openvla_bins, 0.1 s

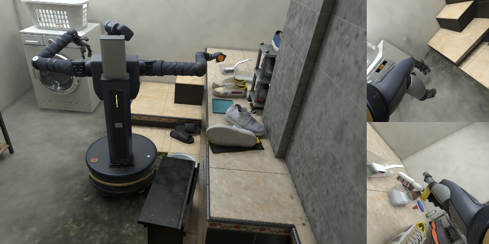R 317 -467 2149, 72 57 39, 56 -81 16, 0, tips 66 96 78, 21 46 90, 5 41 85, -11 40 80, -29 45 71. L -755 -512 2123, -6 85 53, -33 48 -81, 50, tips 15 -14 124, 23 -79 125, 6 -79 125, -10 -40 66, -22 -39 60. Base. Camera 1564, 6 -85 -53

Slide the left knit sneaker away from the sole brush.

153 132 132 119 133 132 0 128 128 128 128 128 128 128 128 128 128 128 128 128 128 128 128 128 128 128 128 128 132 128 128 128 128 128 128 128 128 128 128 128 128 128 128 128 128 128 128
